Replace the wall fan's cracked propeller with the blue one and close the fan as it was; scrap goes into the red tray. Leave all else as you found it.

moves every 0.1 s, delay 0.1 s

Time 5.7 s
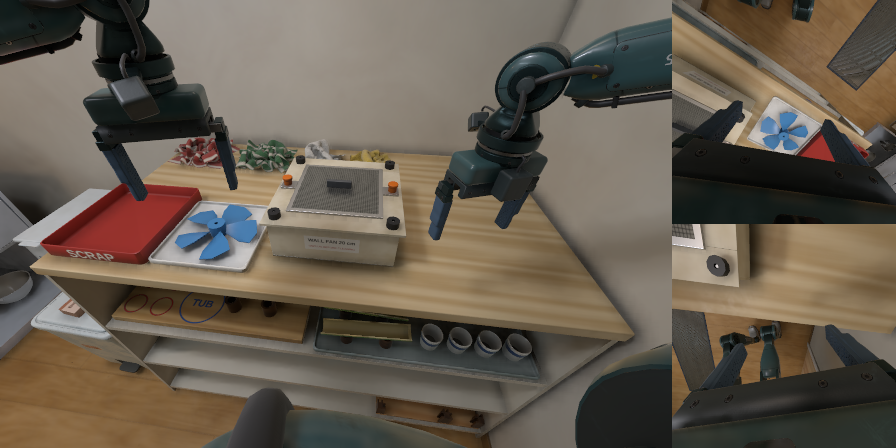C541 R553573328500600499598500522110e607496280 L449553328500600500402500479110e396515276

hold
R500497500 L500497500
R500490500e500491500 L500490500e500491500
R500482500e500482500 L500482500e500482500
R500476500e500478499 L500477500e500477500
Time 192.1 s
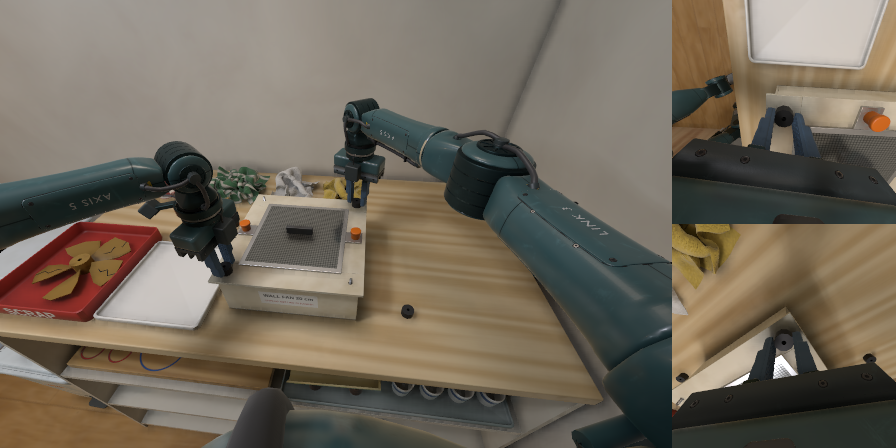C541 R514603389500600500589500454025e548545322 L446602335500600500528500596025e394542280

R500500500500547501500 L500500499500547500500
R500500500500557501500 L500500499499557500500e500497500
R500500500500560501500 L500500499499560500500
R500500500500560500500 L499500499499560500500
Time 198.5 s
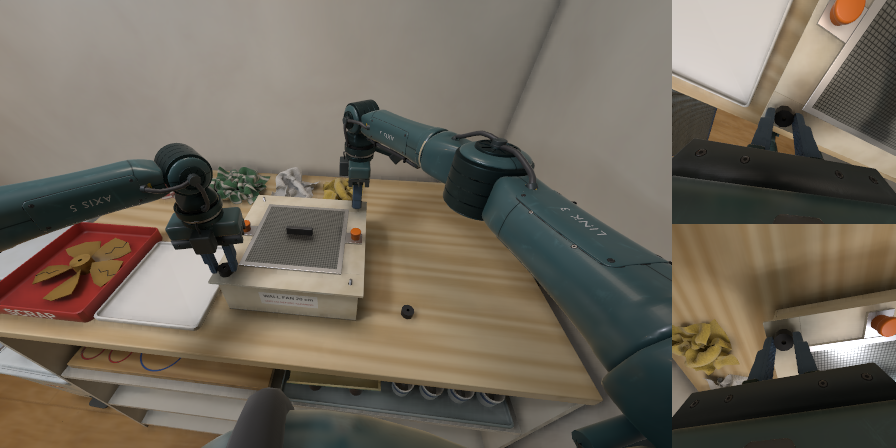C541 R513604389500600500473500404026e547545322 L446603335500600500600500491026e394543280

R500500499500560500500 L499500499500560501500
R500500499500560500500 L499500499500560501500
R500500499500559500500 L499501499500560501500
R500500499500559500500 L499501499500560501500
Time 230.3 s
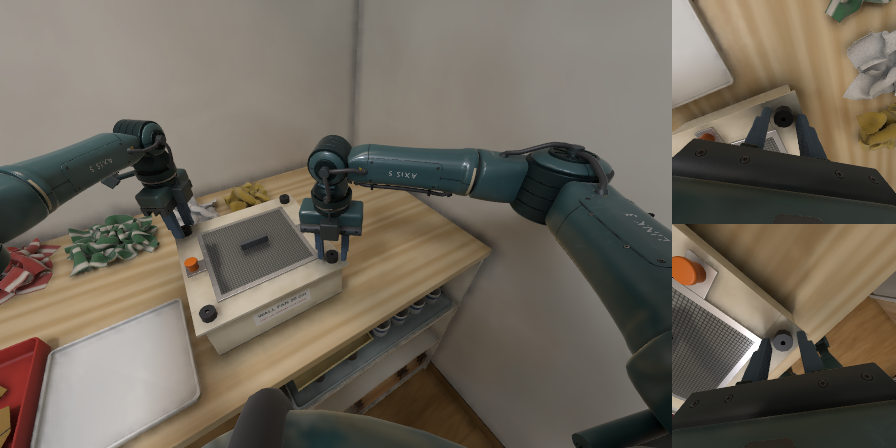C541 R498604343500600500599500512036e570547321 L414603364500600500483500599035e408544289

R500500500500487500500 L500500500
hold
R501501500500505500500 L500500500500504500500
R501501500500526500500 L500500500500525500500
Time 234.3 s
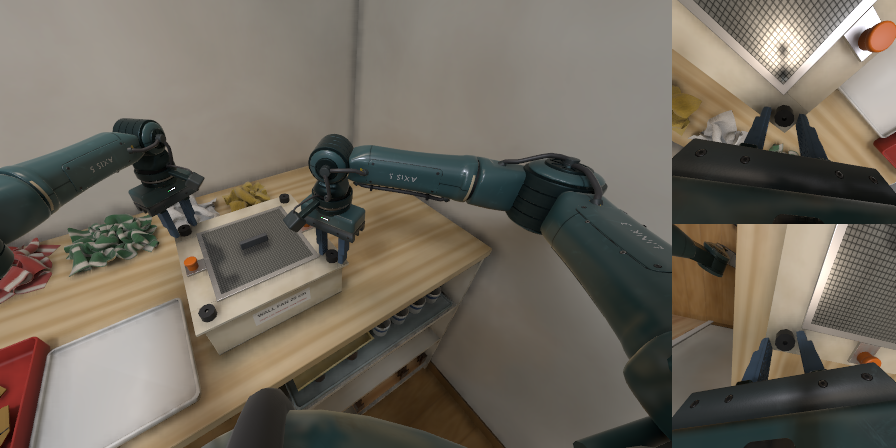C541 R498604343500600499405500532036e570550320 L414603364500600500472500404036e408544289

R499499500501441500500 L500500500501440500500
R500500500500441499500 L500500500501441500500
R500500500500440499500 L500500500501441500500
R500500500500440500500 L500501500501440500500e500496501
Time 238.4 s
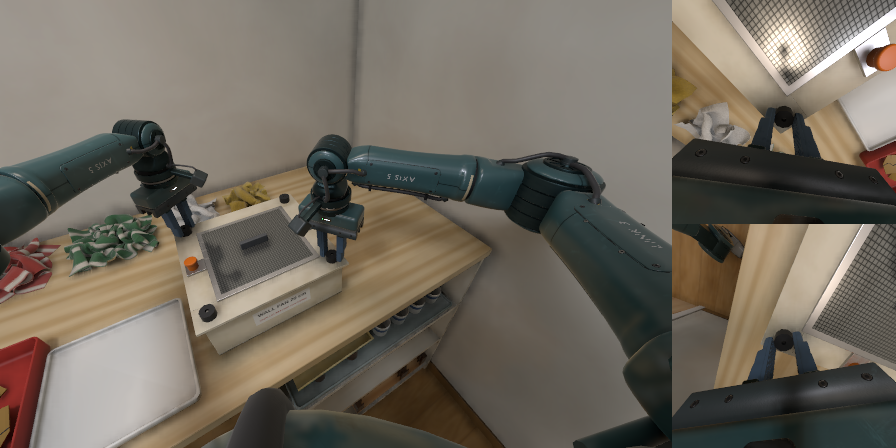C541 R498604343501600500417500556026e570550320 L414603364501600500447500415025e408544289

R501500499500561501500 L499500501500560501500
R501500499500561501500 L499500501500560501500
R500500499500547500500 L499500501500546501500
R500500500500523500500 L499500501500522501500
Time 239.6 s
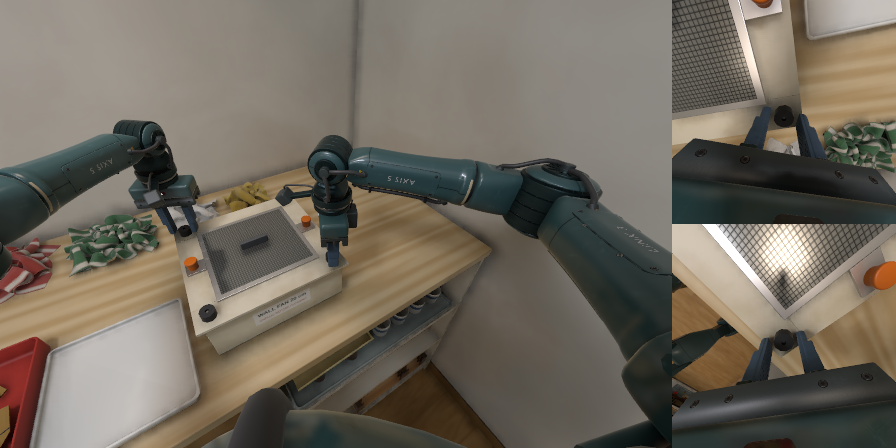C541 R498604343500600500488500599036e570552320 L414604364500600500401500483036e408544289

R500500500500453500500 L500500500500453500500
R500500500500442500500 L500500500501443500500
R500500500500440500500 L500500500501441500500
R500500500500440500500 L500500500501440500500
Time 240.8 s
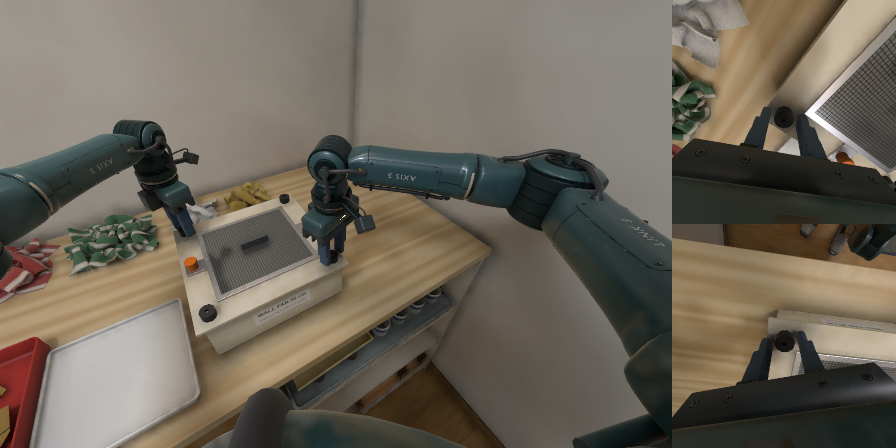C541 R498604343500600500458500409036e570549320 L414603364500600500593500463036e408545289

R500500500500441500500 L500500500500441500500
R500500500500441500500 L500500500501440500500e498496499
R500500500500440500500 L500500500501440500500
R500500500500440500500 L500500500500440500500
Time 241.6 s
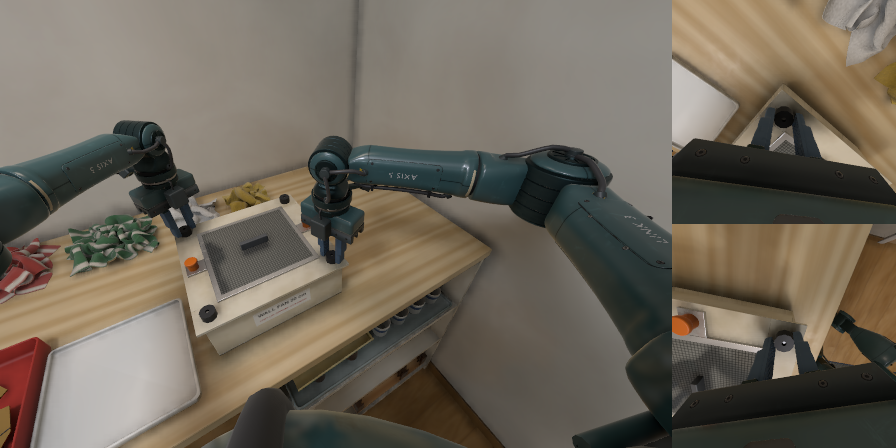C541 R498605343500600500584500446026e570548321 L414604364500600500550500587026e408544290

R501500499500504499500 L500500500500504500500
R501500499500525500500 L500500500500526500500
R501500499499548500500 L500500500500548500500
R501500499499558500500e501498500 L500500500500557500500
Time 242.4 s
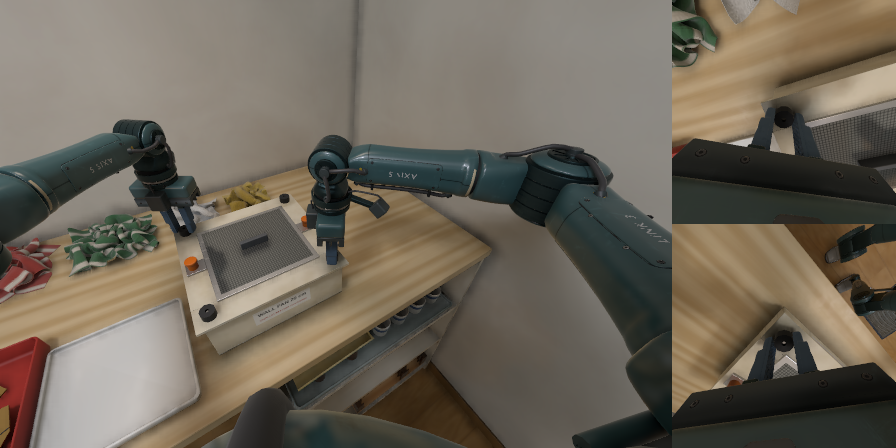C541 R498604343500600500474500403026e570548321 L414603365500600500598500479025e408544290

R501500500500560500500 L499500499500559500500
R501500500500560500500 L499500500500559500500
R501500500500560501500 L499500500499560501500
R501500500500560501500 L499500500499560501500
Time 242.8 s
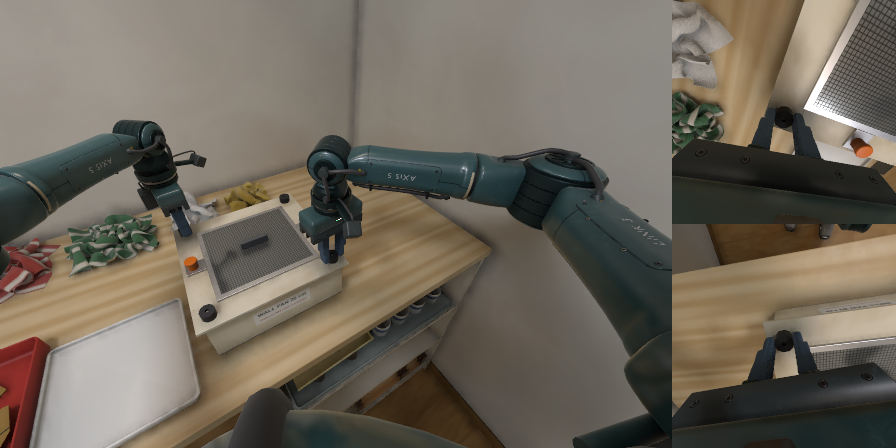C541 R498604343500600500408500460026e570549320 L414604364500600500544500410025e408544289

R501500500499560500500 L499500500499559500500
R501500500499561500500 L499500500499560500500
R501500500500561500500 L499500500500560500500
R501500500500560500500 L499500500500559501500
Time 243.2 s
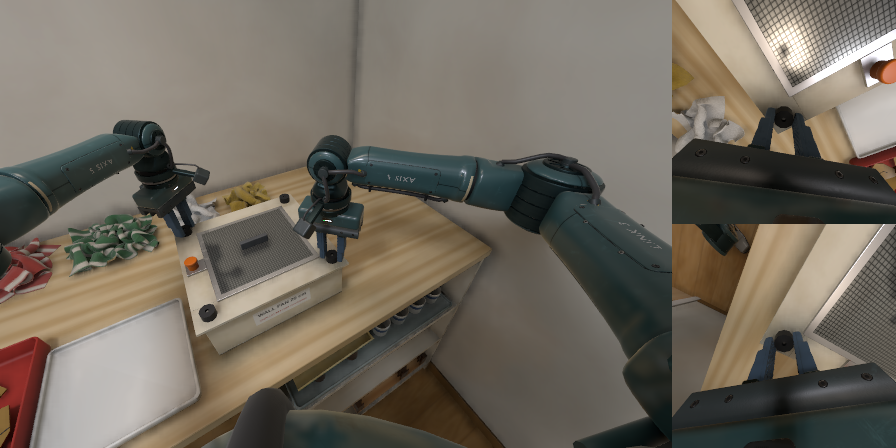C541 R498604343500600500412500547026e570551320 L414604364501600500457500410025e408544289

R501500500500560501500 L499500501500559501500
R501500500500560501500e503502499 L499500501499560501500
R502500500500556500500 L499500501499556501500
R502500500500535500500 L499500501500536500500
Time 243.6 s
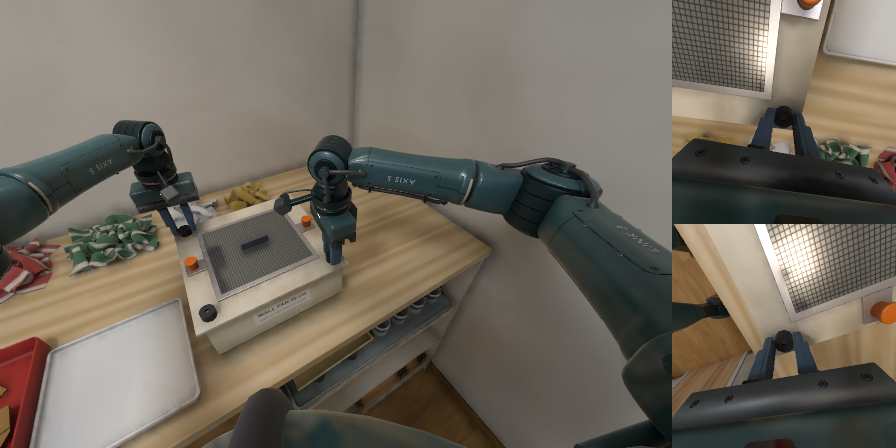C541 R498604343500600500479500598026e570552320 L414604364500600500404500474026e408544289

R502500500500513500500 L500500499500514500500
L500500499
hold
R502500500500500499510
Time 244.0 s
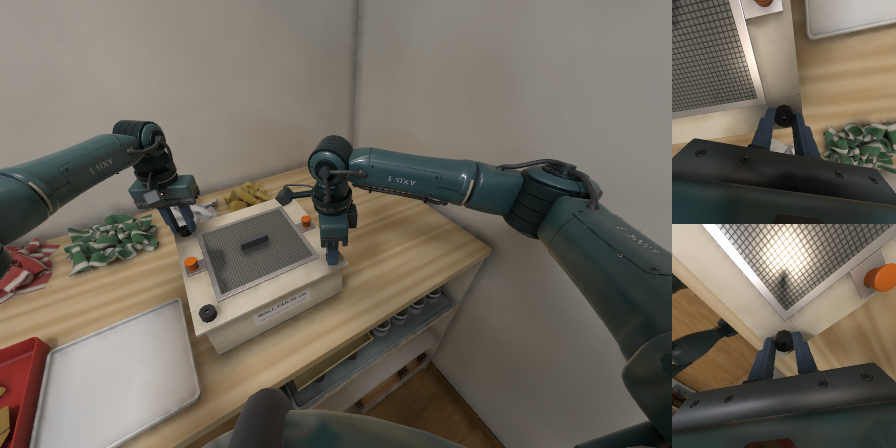C541 R498604343499600500491500600026e570553320 L414604365500600500401501486025e408544289

hold
R500500500
hold
R500500500500496500500
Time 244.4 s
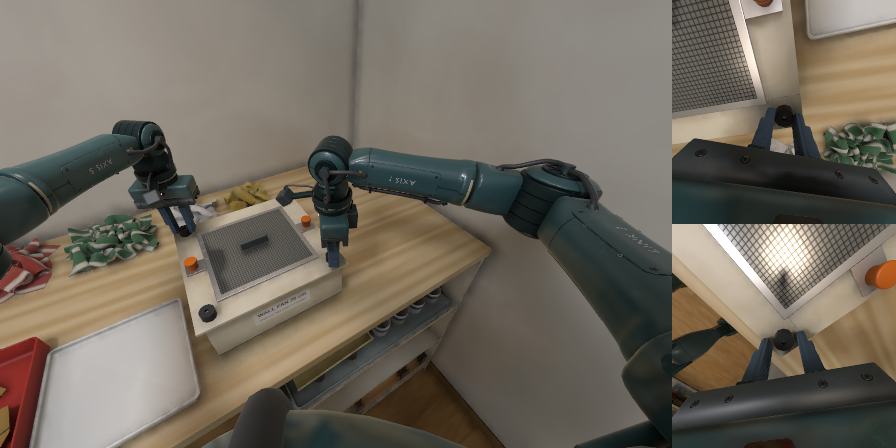C541 R498605343500600500491500600036e570553320 L414604365500600500401500486025e408544289

R500500500500478500500
R500500500500459500500
R499499500500450500500
R499499500500448500500
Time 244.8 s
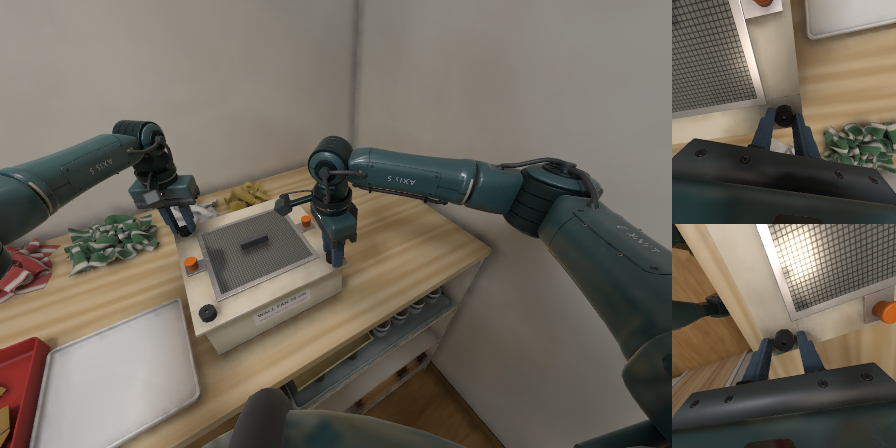C541 R498604343500600500443500582036e570552320 L414604365500600500401500486025e408544289

R499500500500448500500
R500500500500448500500
R500500500500448500500
R500500500500452500464
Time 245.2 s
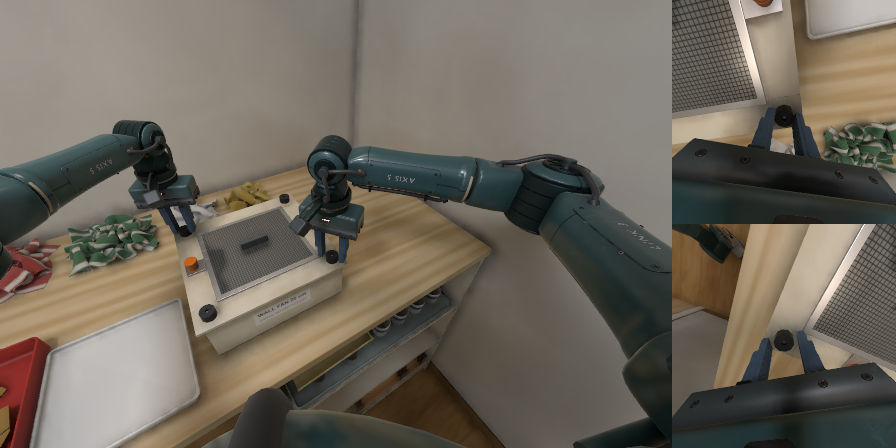C541 R498604343500600499402500517036e570551320 L414604365500600500401500486025e408544289

R500500500501470500500
R500500499501489500500
hold
R500500499500504500500
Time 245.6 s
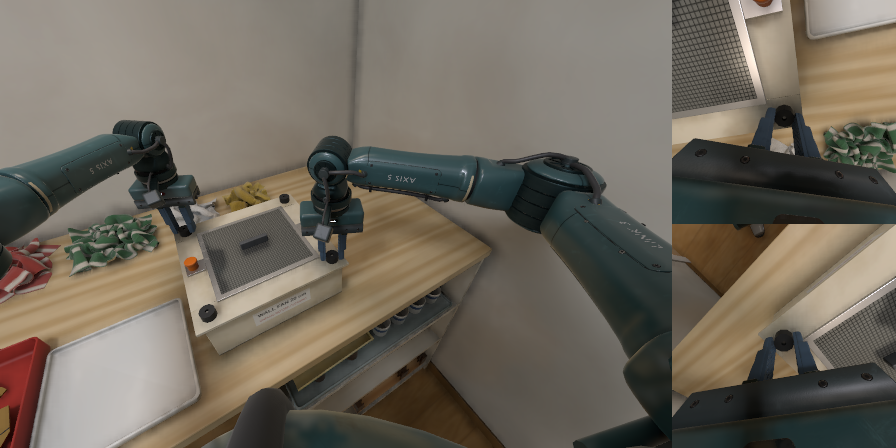C541 R498605343500600500400500490026e570550320 L414604365500600500401500486025e408544289

R500500499499522500500
R500500499499541500500
R500500499500551500500e500500500
R500500499500552500500
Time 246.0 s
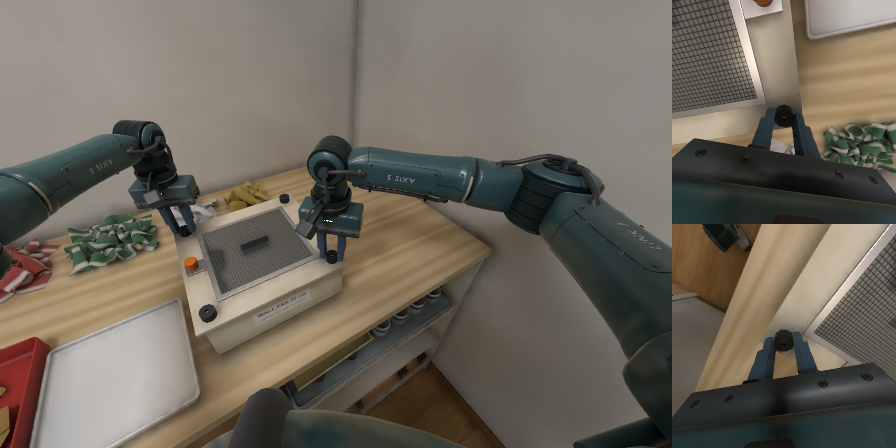C541 R498605343500600500409500541026e570551320 L414604365500600500401500486025e408544289

R500500500500552500500
R500500500500552501500
R500500500500552501500
R500500500500549501500
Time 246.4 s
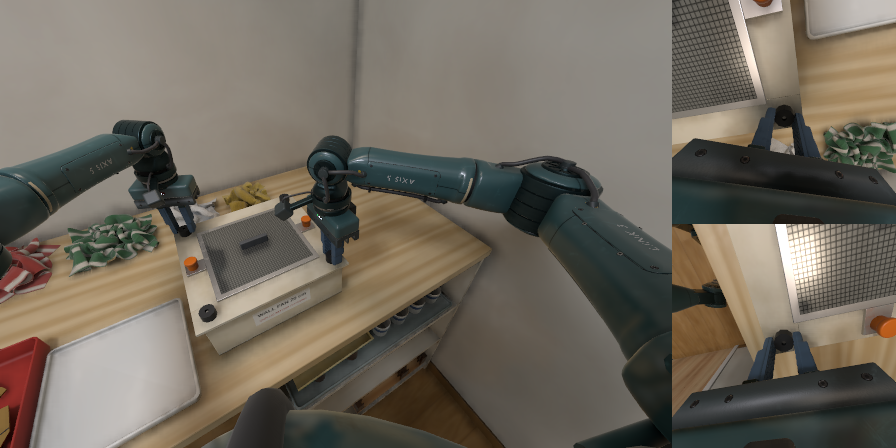C541 R498604343500600500464500593026e570552320 L414604365500600500401500486025e408544289

R500500500500531500500
hold
hold
hold
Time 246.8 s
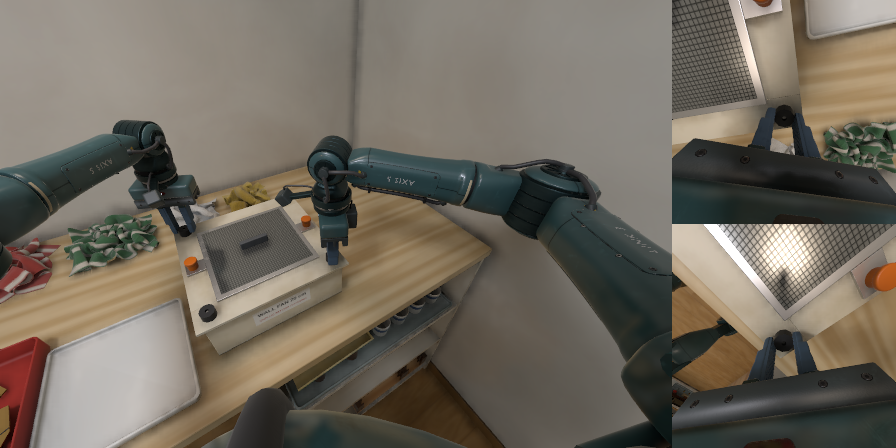C541 R498605343500600500490500599025e570553320 L414604365500600500401500486025e408544289

R500500500500501500511
hold
hold
hold
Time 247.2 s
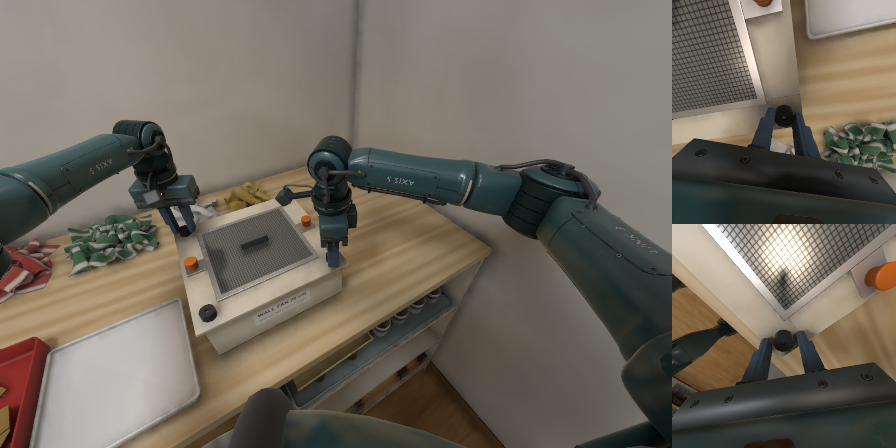C541 R498605343500600500491500600036e570553320 L414604365500600500401500486025e408544289

R500499500500488500500
R500499500500466500500
R500500500500452500500
R500500500500447500500
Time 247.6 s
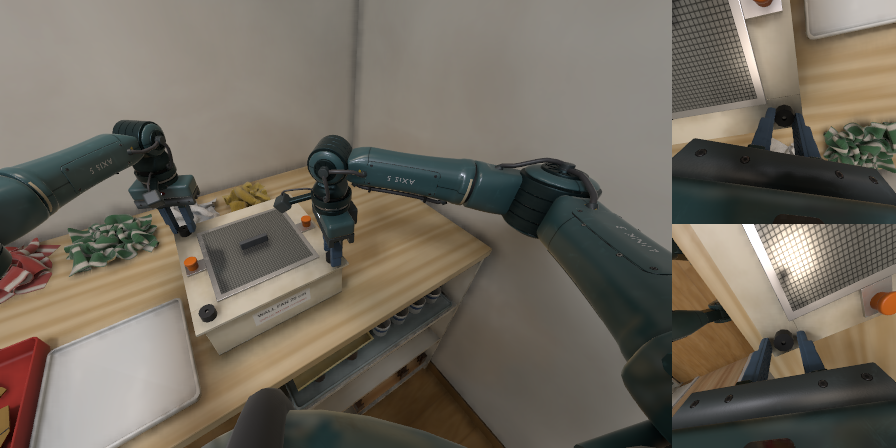C541 R498604343500600500450501587036e570552320 L414604365500600500401500486025e408544289

R500500500500446500500
R500500500500447500500
R500500499500447500500
R500500499500447500500
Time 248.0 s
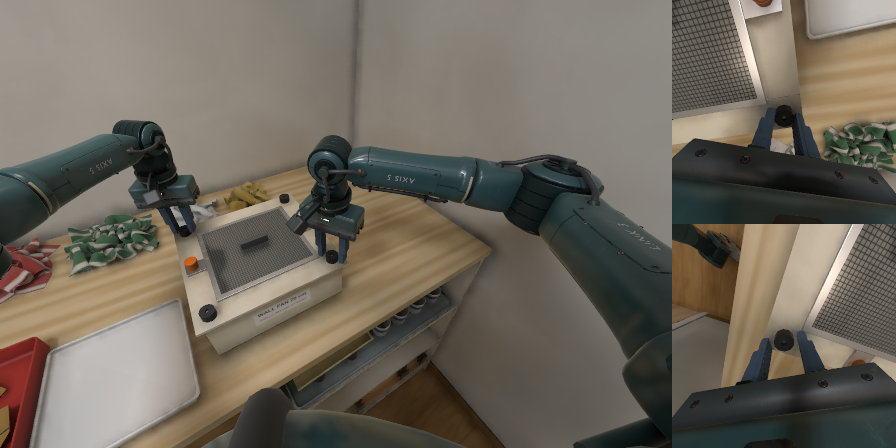C541 R498604343500600499403500524036e570551320 L414604365500600500401500486025e408544289

R500500500500446500500
R500500500500446500500
R500499500501447500500
R500499500501447500500
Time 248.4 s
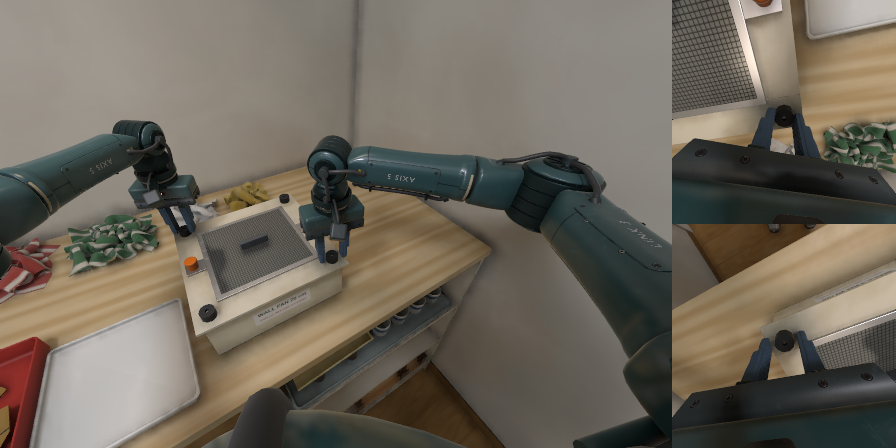C541 R498604343500600500416500446036e570550320 L414604365500600500401500486025e408544289

R500500500500446500500e499493501
R499500500499446500500
R500500500500459500464
R500500499500480500500
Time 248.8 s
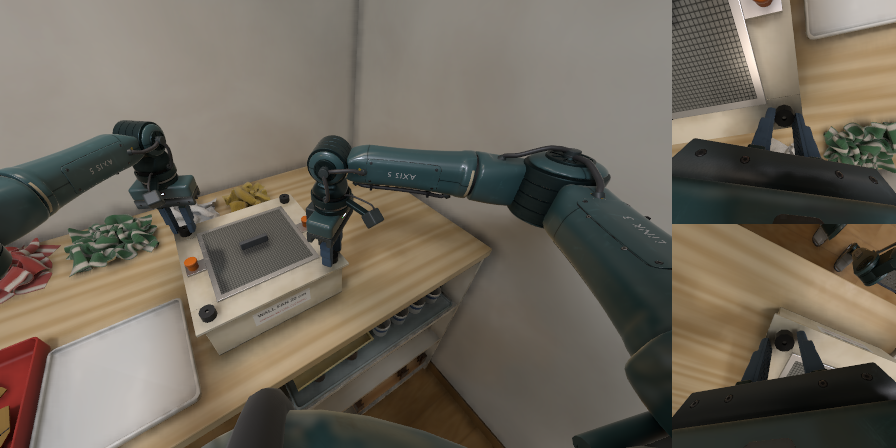C541 R498605343500600500474500403033e570548321 L414604365500600500401500486025e408545289

hold
hold
R500500500500512500500
R500500500500534500500
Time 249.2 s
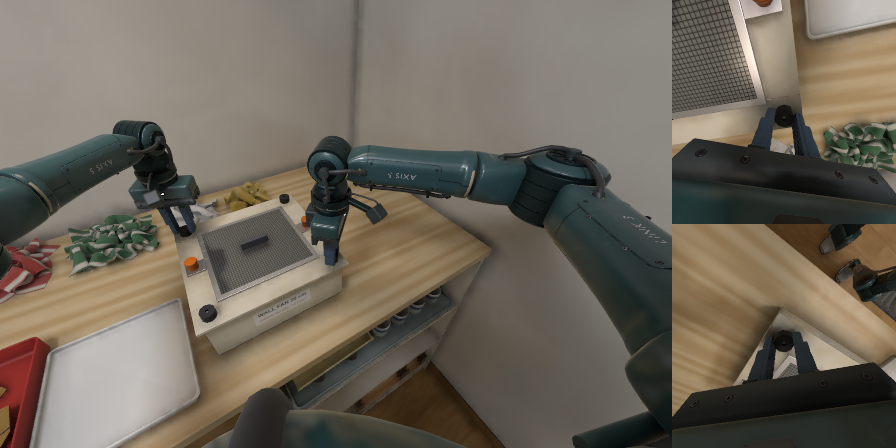C541 R498605343500600500472500404026e570548320 L414604365500600500401500486025e408544289

R500500500500549500500
R500500500500553500500
R500500500500555500500
R500500500500556500500
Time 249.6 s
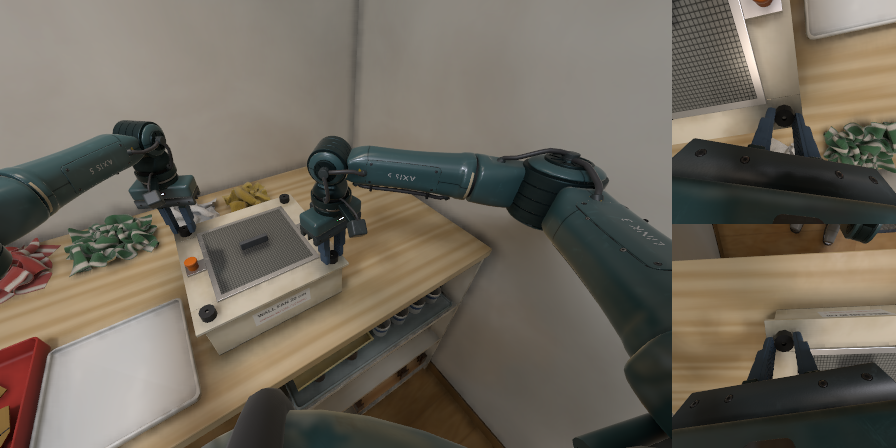C541 R498605343500600500414500449026e570549320 L414604365500600500401500486025e408544289

R500500500500555500500
R500500500500554500500
R500500500500555500500
R500500500500555500500
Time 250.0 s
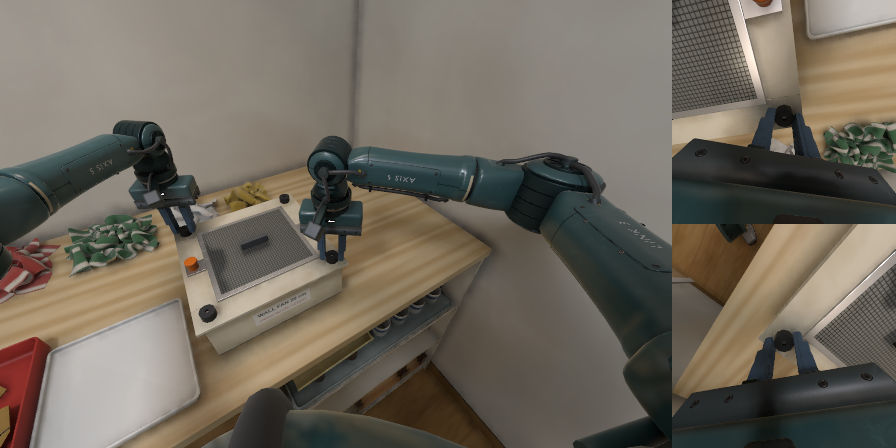C541 R498605343500600500404500527026e570551320 L414604365500600500401500486025e408544289

R500500500500555500500
R500500500500555500500
R500500500500555500500
R500500500500555500500e500500500
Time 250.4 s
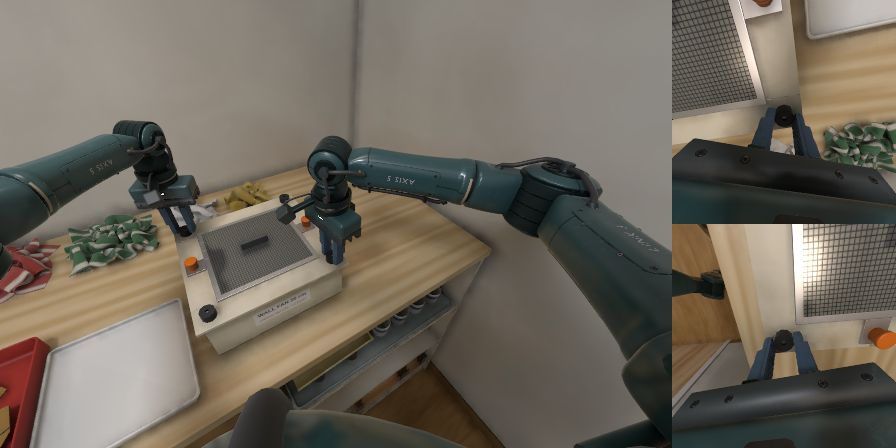C541 R498605343500600500453500588027e570552320 L414604365500600500401500486025e408544289

R500500500500543500500
R500500500500521500500
R500500500500507500500
hold
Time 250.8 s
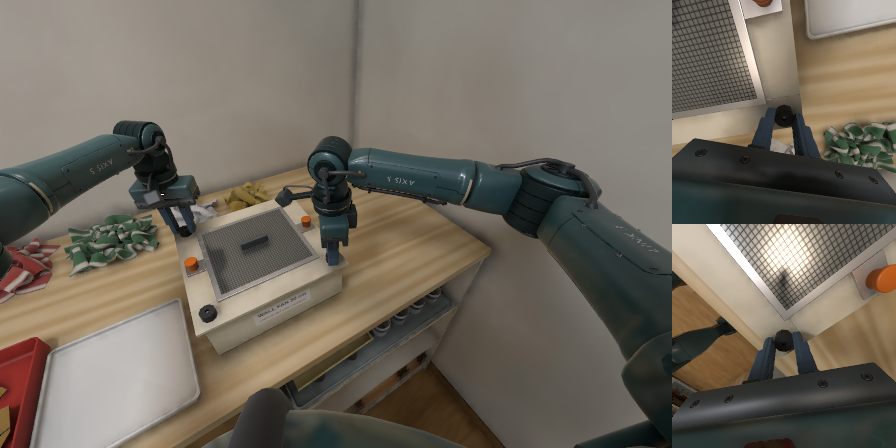C541 R498605343500600499489501599026e570552320 L414604365500600500401500486025e408545289

hold
R500500500501501500510
hold
R500500500500501500500
hold
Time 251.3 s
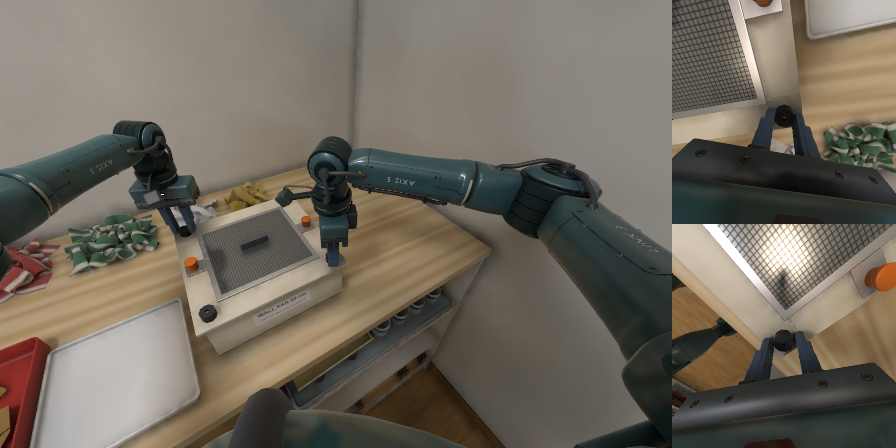C541 R498605343500600500490500600036e570552320 L414604365500600500401500486025e408545289

R499499500500487500500
R500499500500464500500
R500500500500449500500
R500500499500445500500
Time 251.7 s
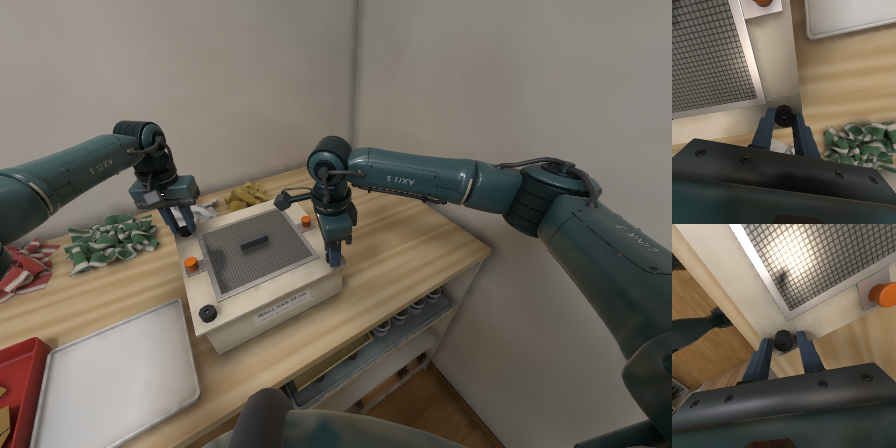C541 R498605343500600500457500590036e570552320 L414604365500600500401500486025e408545289

R500500499500443500500
R500500500500443500500
R500500500500443500500
R500500500500443500500
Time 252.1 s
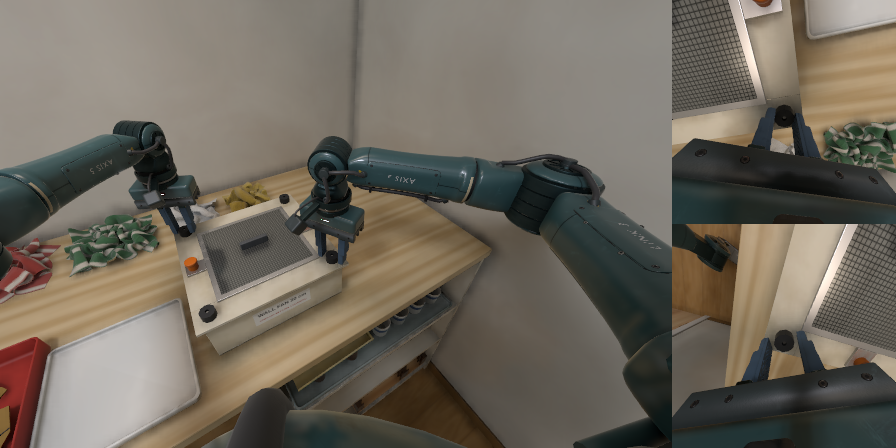C541 R498605343500600500404500527036e570551320 L414604365500600500401500486025e408545289

R500499500501443500500
R500499500501444500500
R500500500500444500500
R500500500500443500500
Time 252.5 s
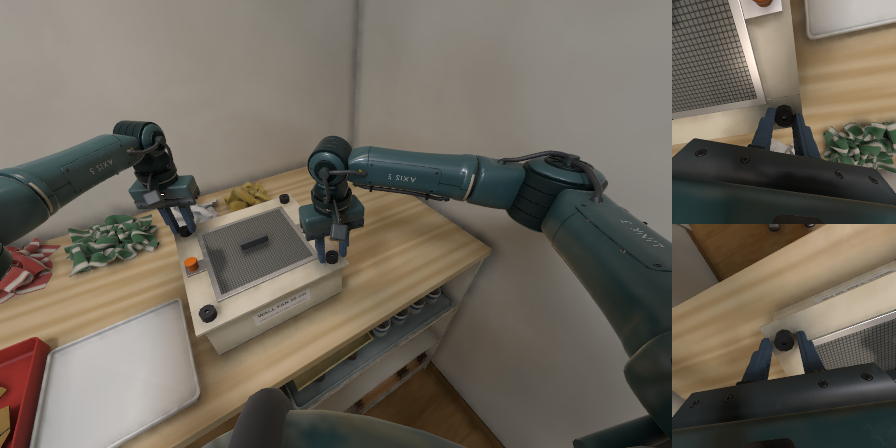C541 R498605343500600500416500445036e570549320 L414604365500600500401500486025e408545289

R500500500500443500500
R500500499500443499500
R500500500500443499500
R500500500500443500500
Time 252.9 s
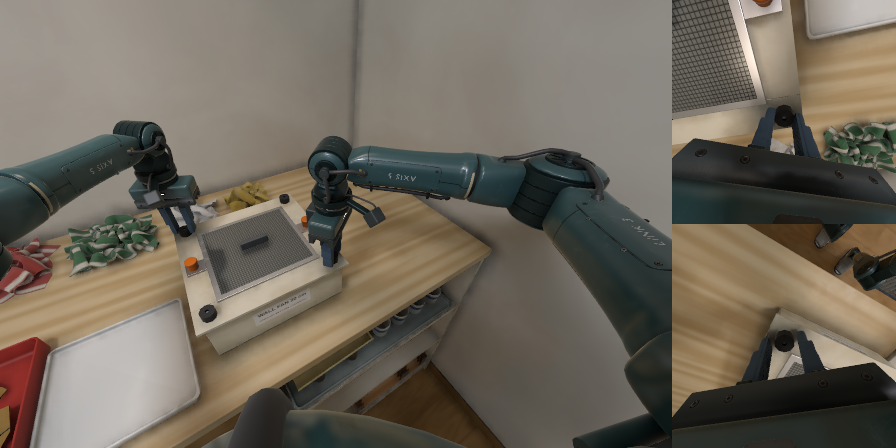C541 R498605343500600500487500401036e570548320 L414604365500600500401500486025e408545289

R500500500500444500500
R500499500500444500500
R499499499500443500500
R500500499500443500500
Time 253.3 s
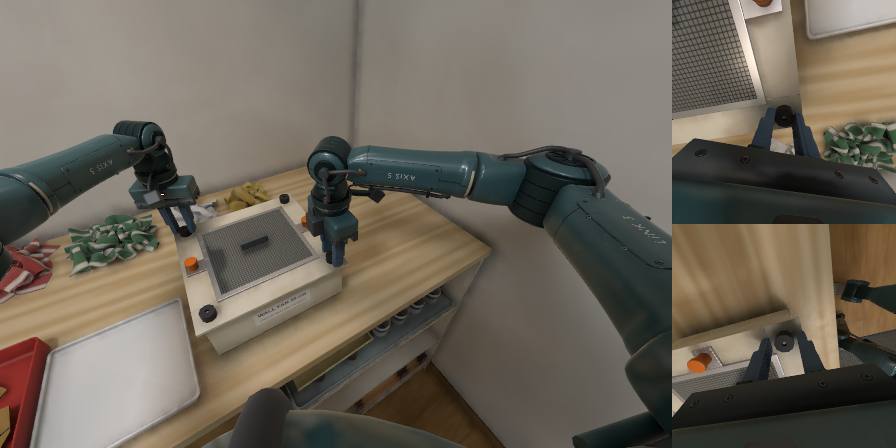C541 R498605343500600500566500425036e570548321 L414604365500600500401500486025e408545289

R500500500500443500500
R500500500500443500500
R500500500500456500464
R500500500500479500500
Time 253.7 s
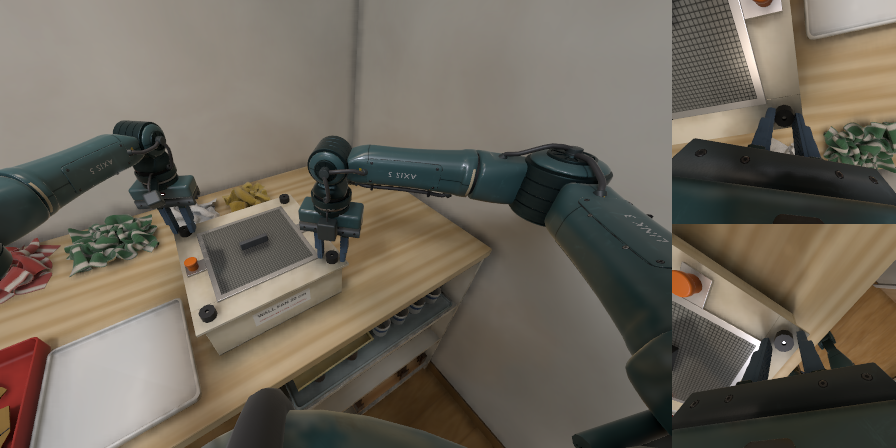C541 R498605343500600500600500499036e570547321 L414604365500600500401500486025e408545289

hold
hold
R500500500500513500500
R500500500500535500500e500498500
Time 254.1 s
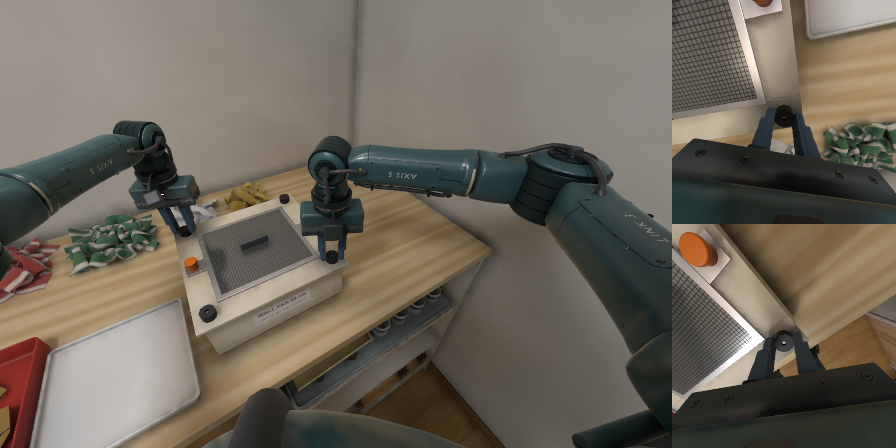C541 R498605343500600500600500507026e570547321 L414604365500600500401500486025e408545289

R500500500500552500500
R500500500500557500500
R500500500500558500500
R500500500500558500500
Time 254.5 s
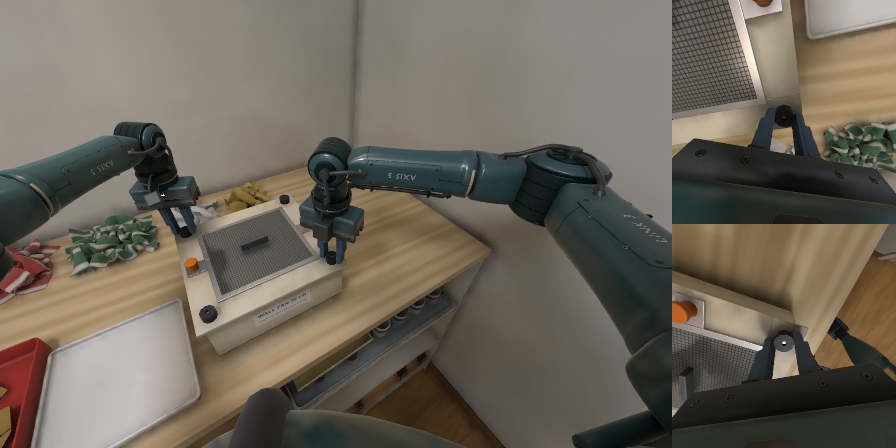C541 R498605343500600500578500438026e570548321 L414604365500600500401500486025e408545289

R500500500500558500500
R500500500500559500500
R499500500500558500500
R500500500501558500500
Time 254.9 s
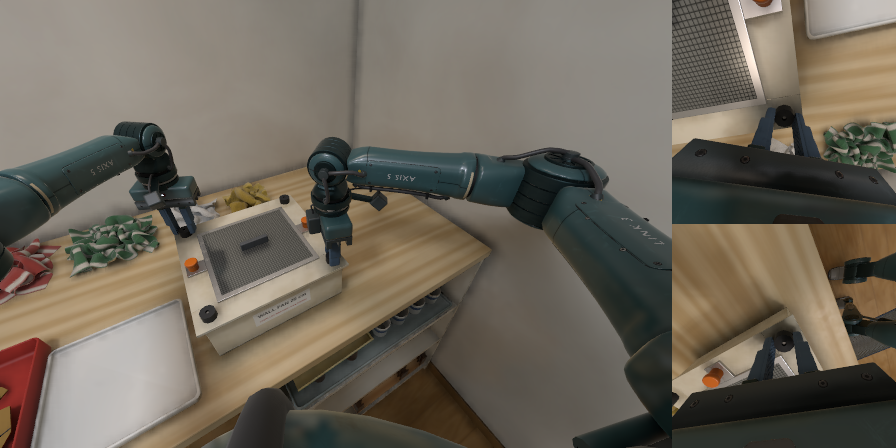C541 R498605343500600499505499400027e570549320 L414604365500600500401500486025e408545289

R500500500501558500500e501500500
R500500500500558501500
R500500500500559501500
R500500500500558500500
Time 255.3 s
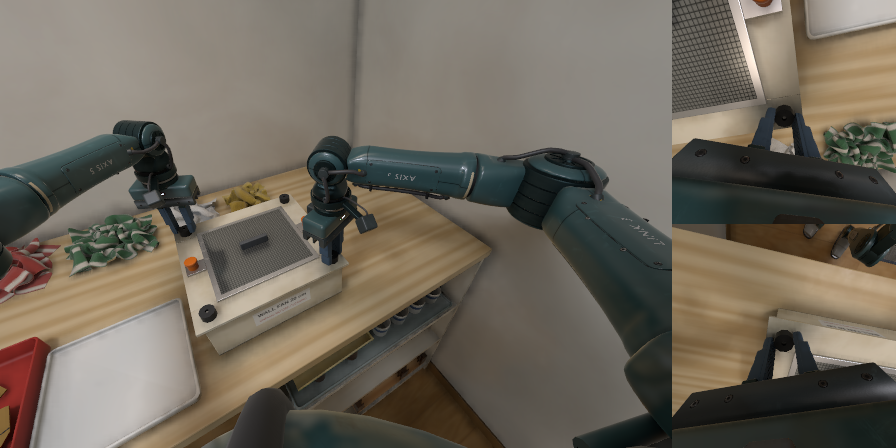C541 R498604343500600500428500431026e570549320 L414604365500600500401500486025e408544289

R500500500500559500500
R500500500500558500500
R500500500500558500500
R500500500500558500500e500500500
